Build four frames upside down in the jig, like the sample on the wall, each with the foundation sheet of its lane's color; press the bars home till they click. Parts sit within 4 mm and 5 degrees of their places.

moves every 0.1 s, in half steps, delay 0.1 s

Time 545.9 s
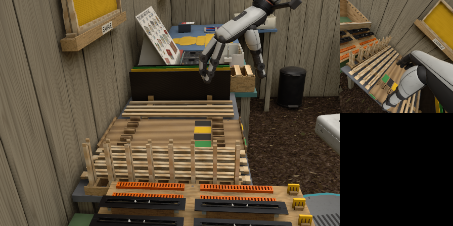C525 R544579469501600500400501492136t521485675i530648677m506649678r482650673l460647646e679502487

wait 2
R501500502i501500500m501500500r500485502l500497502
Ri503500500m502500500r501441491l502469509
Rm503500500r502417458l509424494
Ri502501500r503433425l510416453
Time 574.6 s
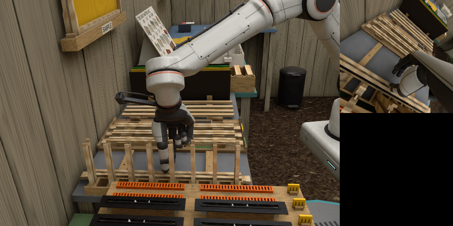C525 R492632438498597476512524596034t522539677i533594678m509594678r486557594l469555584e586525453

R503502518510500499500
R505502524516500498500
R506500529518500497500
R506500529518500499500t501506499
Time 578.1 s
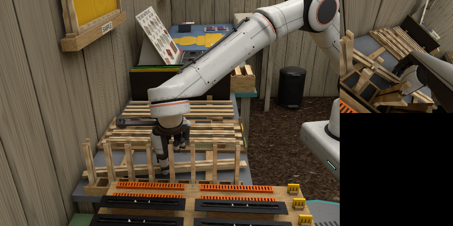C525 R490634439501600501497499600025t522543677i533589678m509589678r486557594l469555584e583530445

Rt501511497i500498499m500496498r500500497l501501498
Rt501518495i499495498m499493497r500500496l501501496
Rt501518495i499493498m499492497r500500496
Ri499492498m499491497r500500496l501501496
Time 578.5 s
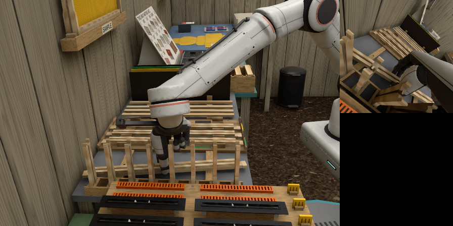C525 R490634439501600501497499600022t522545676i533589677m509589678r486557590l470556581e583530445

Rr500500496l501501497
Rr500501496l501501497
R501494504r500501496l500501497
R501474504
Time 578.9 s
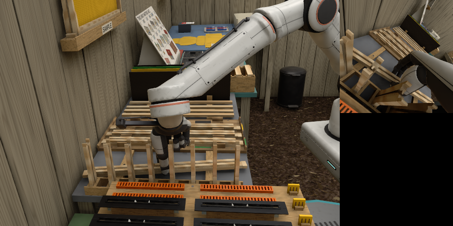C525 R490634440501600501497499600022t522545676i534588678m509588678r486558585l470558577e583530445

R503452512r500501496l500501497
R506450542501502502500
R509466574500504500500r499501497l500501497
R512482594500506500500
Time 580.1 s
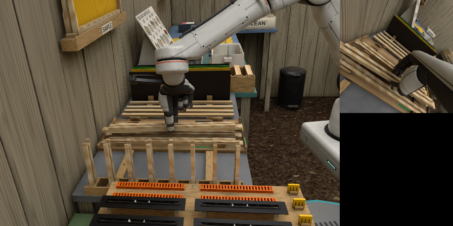C525 R496625488501600500506500600022t522545676i534588678m509588678r485560579l469559572e592518465

R515498602502506499500
R512498594502506499500
R510502585502506501500
R509510560
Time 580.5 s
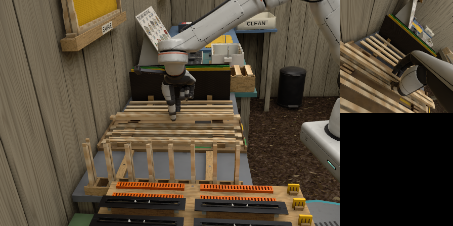C525 R499625509501600500511500599022t522545676i534588678m509588678r485560579l469559572e593516473

R507516538
R502512516
hold
R502496499
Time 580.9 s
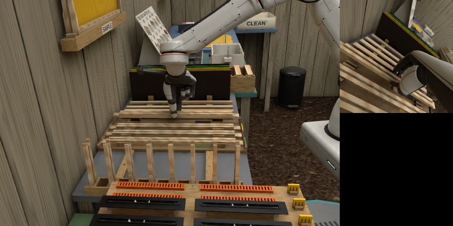C525 R499628517500600501512499599022t522545676i534588678m509588678r485560579l469559572e593517476

hold
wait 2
R501498498
hold
hold
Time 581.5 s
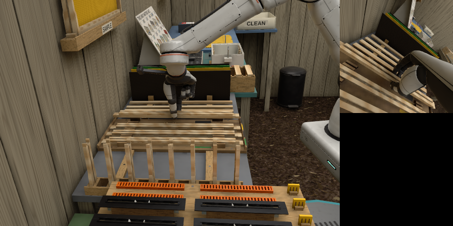C525 R499628516500600501512499599022t522545676i534588678m509588678r485560579l469559572e593517476

hold
R501506498
R501514498499500498500
R501520498
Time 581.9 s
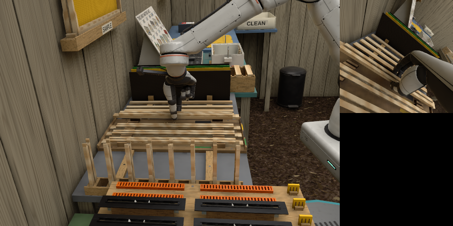C525 R499629516501600501512499599022t522545676i534588678m509588678r485560579l469559572e593517476

R502520499
R502518499
R502514499
R502508499
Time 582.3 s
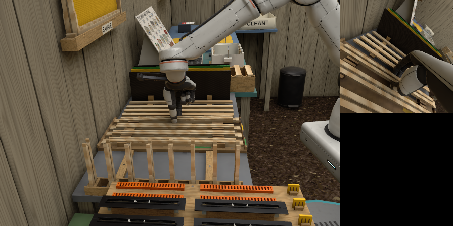C525 R499633516501600501512499599022t521545676i534588678m509588678r485560579l469559572e590518476

hold
hold
R502498499t501512497i499494498m500493497
Rt500504499i500498499m500498499
Rt500499500i500501500m500501500
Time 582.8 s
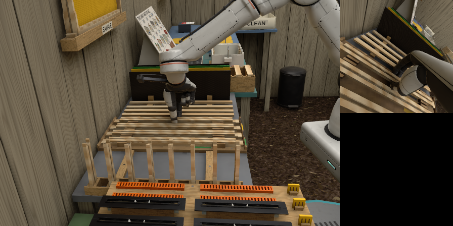C525 R499634516501600501512499599022t521545676i534588678m509588678r485560579l469559572e590519476

Rt500499500i500501500m500501500
R502494499t500499500i500501500m500501500
R502470499i500501500
R507444494498498501500t500498500i500502500m500502500
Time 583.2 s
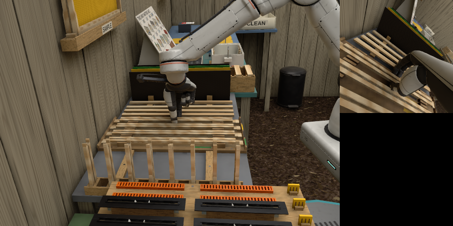C525 R500633516501600501512499599026t521543676i534590678m509590678r485560579l469559572e590519476

R517434466499494498500t500497500i500503500m500503500
R529440435499492498500t500497500m500503500r500500504l501498505
R535450417499490498500r501498505l500498504
R537454412499490496500t500499500m500501500r501497510l500497508
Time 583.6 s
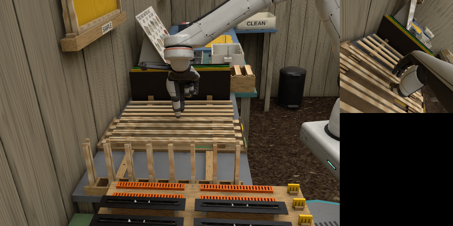C525 R503620506501600501507499600032t521540676i534593678m509593678r486560582l469558575e598513473

R537458410498488494500t500499500r500499506l500499505
R537458410498488494500r499500505l501500504
R537458410498490494500r499500503l501500502
R539458410498490494500r500500503l501500502
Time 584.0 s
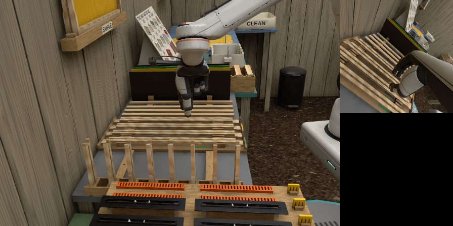C525 R511611487504600501499499600033t521539676i534593678m509594678r486558590l469556581e608508468

R537458410497488497500r500500503l501500502
R537458410497488497500r500499502l501500502
R539458412496490495500
R537458412498490494500l500499501
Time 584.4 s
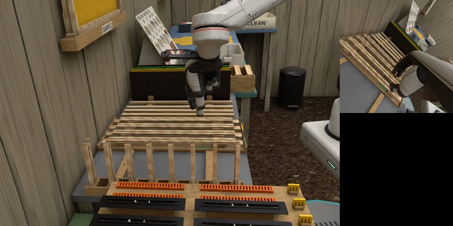C525 R519602468506600501491499600033t521539676i534593678m509594678r486557594l470556584e616505465

R537458410498490494500
R536462409496490495500
R536468407496490495500
R535478405497492497500
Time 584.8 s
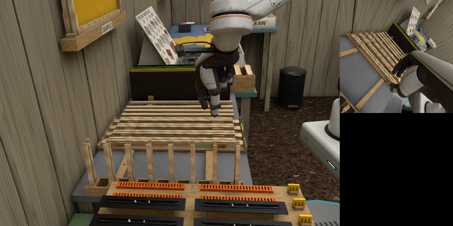C525 R526593449508600501483500599033t521539676i534593678m509594678r486557594l469555585e621504462

R532490399497494497500
R530500400497496497500
R526510401
R523516406
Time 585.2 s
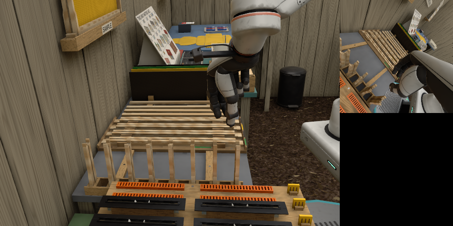C525 R532592427510600502479500598033t521539676i534593678m509594678r486557594l469555585e620505456

R520516424
R514512448
R507506475
hold
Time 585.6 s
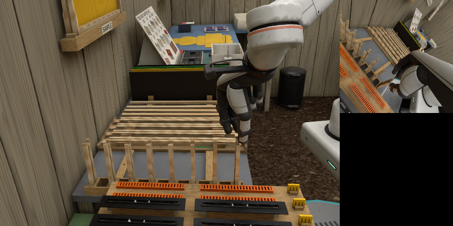C525 R536595413510600502479500598033t521539676i534593678m509594678r486557594l469555585e617508449

R500498500
R501498502
hold
hold
R501498504
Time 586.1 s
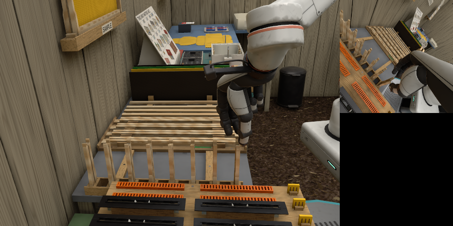C525 R536595412510599501479501598033t521539676i534593678m509594678r486557594l469555585e617508448

hold
R501500504
hold
hold
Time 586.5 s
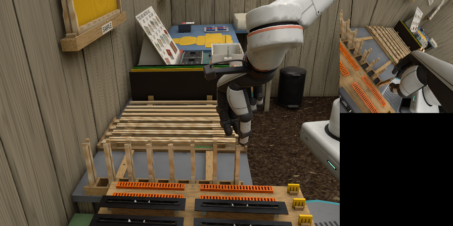C525 R536595412510599501479502598033t521539676i534593678m509594678r486557594l469555585e617508448

hold
R500516500502500499500
R498532501
R498534501502500501500
R499524502t500502501i500499501m500497500
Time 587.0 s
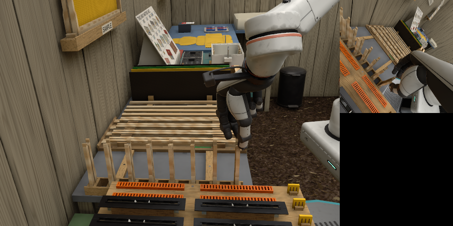C525 R535599412511599502479501598033t521539676i534593678m509594678r486557594l469555585e615509447

R501514502t500507501i500493501m500495500
R501506504500500500500t500510500i500490500m500495500
Rt500506500i500493500m500494500
R501500502t500503499i500498499m500498499
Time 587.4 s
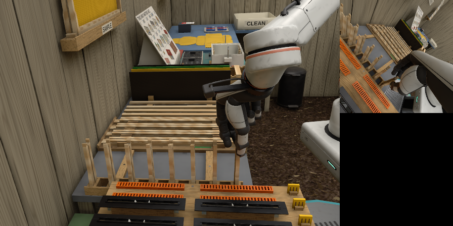C525 R535603412510599502479500598023t521545677i534587679m509590678r486557594l469555585e615510446

Rt501508497i499498498m500495497r500501497l501501498
Rt501515495i499495498m500493496r500500496l501501496
Rt501515495i499495498m500491496r500500496
Rr500500496l501501496
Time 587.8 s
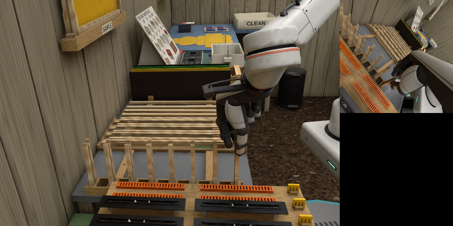C525 R535603412510599503479500598018t522548676i533582677m509590678r486557591l470556582e614510446

Rt500512497r500500496l501501497
Rm499489496r500501496l501501497
R502494501r500501496l500501497
R502472501
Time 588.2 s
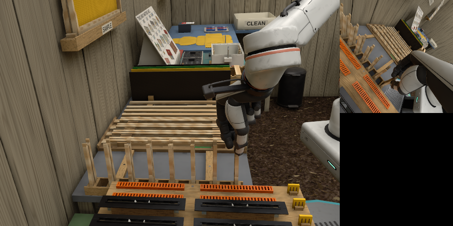C525 R535603412510599503479499598015t522549676i533579675m509591678r486557586l470557578e614510446

R502450506i500499500r500501496l500501497
R508440527
R515446552501500502500m500488496r500501497l500501497
R522466577
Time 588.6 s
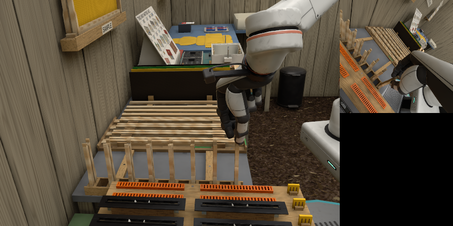C525 R535595414510599502479500598015t523549676i532578675m509591678r486558582l469559574e617508449

R527488594502500501500t499512496r499502498
R527500601502500501500
R527500601503500503500
R527500601
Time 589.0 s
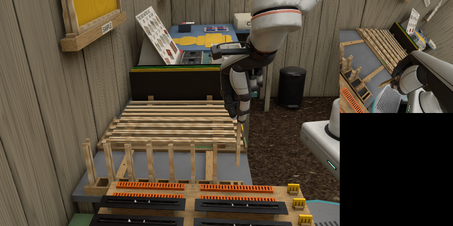C525 R540590433508600502479499598014t523549676i532578675m509591678r486560580l469559572e628503461

R529500602503500503500
R529500600
R528502598503502503500
R521504581
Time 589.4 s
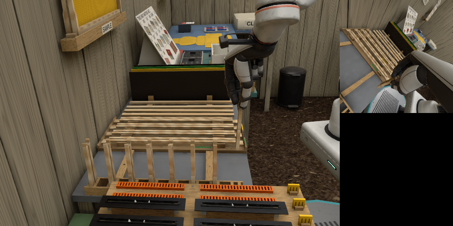C525 R546591454506600503479499598014t523549676i532578675m510591678r486560579l469559572e641501472

R518506562
R512512542
R508516527
R503512512
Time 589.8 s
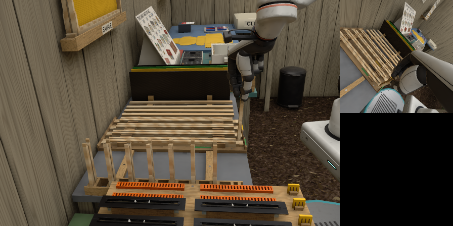C525 R550592468505600503479498598014t523549676i532578675m510591678r486560579l469559572e650501476

hold
hold
Rt498511497m499487495r500501500
hold
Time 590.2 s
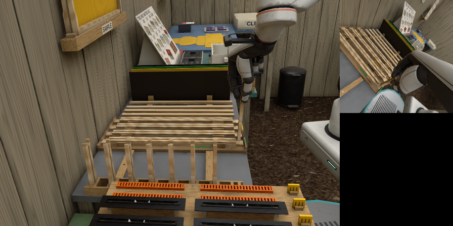C525 R551594469505600504480497598014t523549676i532578675m510591678r486560579l469559572e650501476

hold
hold
hold
hold
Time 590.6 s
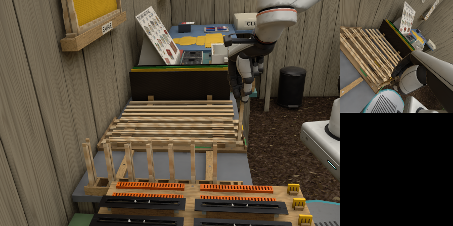C525 R551594469505600504480497598015t522548676i532578675m509590678r486561580l469559572e650501476

R502508499502494501500
R503516497505490503500
R504516499503492503500
R502508499502498506500
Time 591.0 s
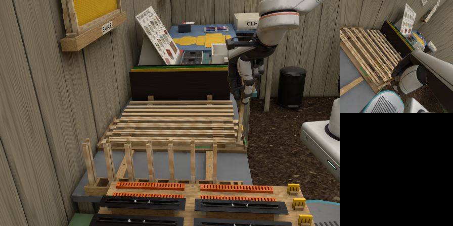C525 R551596469504600506476495597015t522548676i532578675m509590678r486561580l469559572e650501476

R504504501500500508500
R504502501500500508500
R502504501500500506500
R496506501500500500500
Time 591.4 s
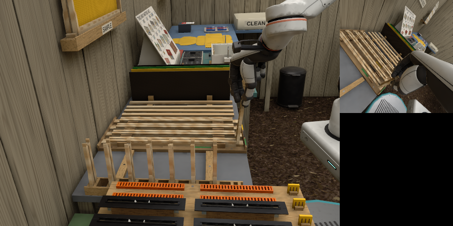C525 R551597469499600507475493597015t522548676i532578675m509590678r486561580l469559572e653501477

R484506502499500490500
R474504505497500482500
R480502504498500486500
hold
